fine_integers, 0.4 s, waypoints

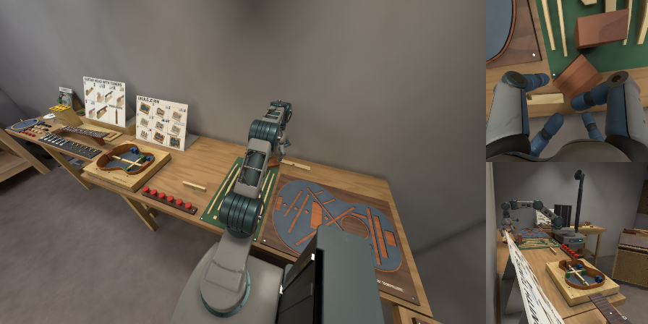R 46 -660 88, -3 4 -100, 59 -80 -5, 92, tips 0 -55 157, 21 0 125, 0 56 158, -21 0 124. Base. Head -69 43. Camera -31 86 694, 26 -68 -68, -94 -35 0
4642,-66047,8788,-29423,-9693,222,9202,0,-5549,15721,2078,0,12487,0,5552,15772,-2086,0,12439,0,0,0,-12102,7522

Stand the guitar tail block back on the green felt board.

4813,-66446,2233,-29350,-9819,352,9140,0,-5570,15703,2088,0,12480,0,5555,15691,-2104,0,12516,-14,0,2,-12086,7519
